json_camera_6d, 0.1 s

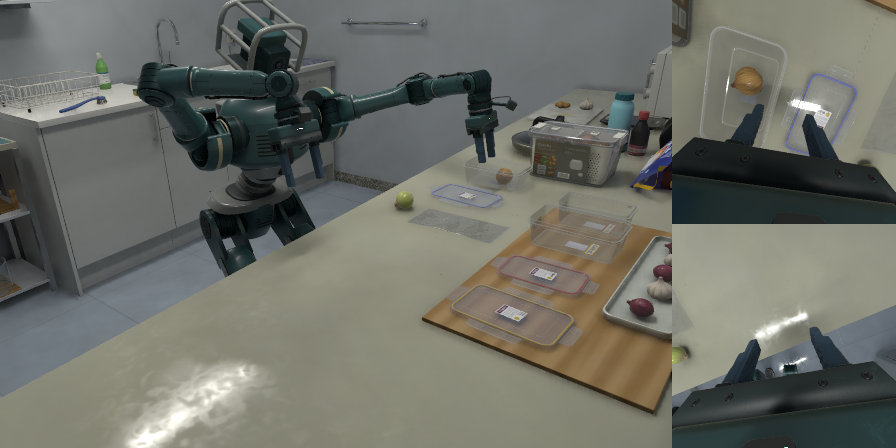R -69 -105 1215, 23 96 17, -76 28 -58, 70. L 432 -196 1552, 20 94 27, -61 33 -72, 55. Base. Camera 569, -4 -91 -41
{"right": {"position": [-0.069, -0.105, 1.215], "rotation": [0.609, 0.000, -0.793, -0.761, 0.285, -0.584], "gripper": 0.070}, "left": {"position": [0.432, -0.196, 1.552], "rotation": [0.769, 0.017, -0.639, -0.606, 0.334, -0.722], "gripper": 0.055}, "base": [0.000, 0.000, 0.000]}

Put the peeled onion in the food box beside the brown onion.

{"right": {"position": [-0.069, -0.105, 1.215], "rotation": [0.609, -0.001, -0.793, -0.760, 0.285, -0.584], "gripper": 0.070}, "left": {"position": [0.384, -0.185, 1.534], "rotation": [0.772, 0.018, -0.636, -0.604, 0.332, -0.724], "gripper": 0.055}, "base": [0.000, 0.000, 0.000]}
